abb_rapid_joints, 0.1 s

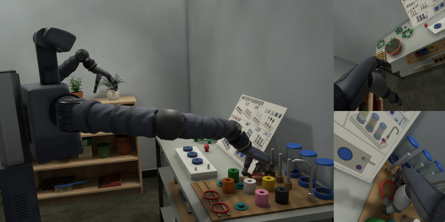R joints 86 57 -103 70 61 -50 59, 661 -479 21, 0 0 -100, 87 -50 0, 32, tips 15 14 110, 16 79 111, 6 44 66, -10 42 59, -22 40 53. L joints 91 89 -51 120 96 -90 23, 403 378 313, 0 0 -100, -98 18 0, 96, tips 15 12 123, 21 -106 124, 4 -106 125, -13 -107 122, -28 -104 102. Torso joints 596. Base. Camera -161 -1180 502, 51 83 -20, 84 -53 -5
T_ROB_R: MoveAbsJ [86.1,56.5,-102.6,70.0,61.1,-50.3,58.8], vmax, fine, tool0;
T_ROB_R: g_MoveTo 32.4;
T_ROB_R: Set_thumb [15.4,14.3,109.9];
T_ROB_R: Set_index [15.7,79.5,110.7];
T_ROB_R: Set_middle [6.3,43.9,66.1];
T_ROB_R: Set_ring [-9.7,41.6,58.9];
T_ROB_R: Set_little [-21.8,40.2,53.3];
T_ROB_L: MoveAbsJ [90.7,88.6,-50.8,120.1,96.1,-90.2,23.1], vmax, fine, tool0;
T_ROB_L: g_MoveTo 96.0;
T_ROB_L: Set_thumb [15.1,12.0,123.1];
T_ROB_L: Set_index [21.1,-105.7,124.2];
T_ROB_L: Set_middle [4.0,-106.2,125.3];
T_ROB_L: Set_ring [-12.5,-106.9,121.5];
T_ROB_L: Set_little [-28.1,-104.4,102.2];
Set_torso [596.3];
Set_base [0.0,0.0,0.0];

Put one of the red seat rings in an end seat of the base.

T_ROB_R: MoveAbsJ [88.6,57.4,-101.4,72.2,61.8,-53.8,57.9], vmax, fine, tool0;
T_ROB_R: g_MoveTo 17.6;
T_ROB_R: Set_thumb [16.2,24.3,108.9];
T_ROB_R: Set_index [16.6,69.5,108.5];
T_ROB_R: Set_middle [6.3,44.9,65.2];
T_ROB_R: Set_ring [-9.8,42.8,57.5];
T_ROB_R: Set_little [-21.7,41.1,52.8];
T_ROB_L: MoveAbsJ [90.7,88.7,-50.8,120.2,96.2,-90.1,23.1], vmax, fine, tool0;
